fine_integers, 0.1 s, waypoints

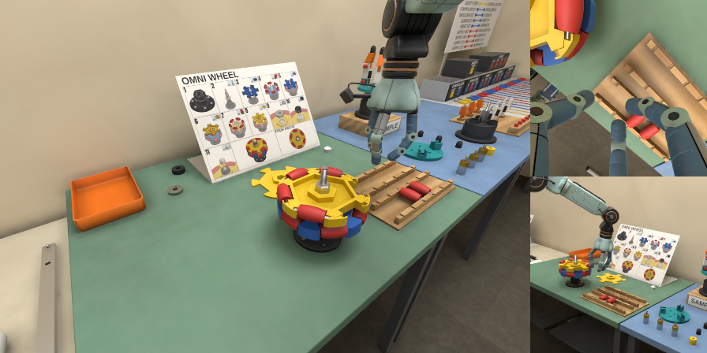R 388 -351 137, -7 12 -99, 7 -99 -12, 33, tips 0 -38 147, 15 9 148, -15 8 147. Base. Camera 214 167 376, 62 -60 -51, -71 -71 -2
38756,-35054,13685,-30194,-1117,1042,3286,0,-3843,14719,1538,856,14768,-1506,841,14720,0,0,0

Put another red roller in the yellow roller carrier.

36833,-38041,12920,-31416,292,879,3275,0,-3746,14619,1555,862,14766,-1480,838,14641,-10,52,-1
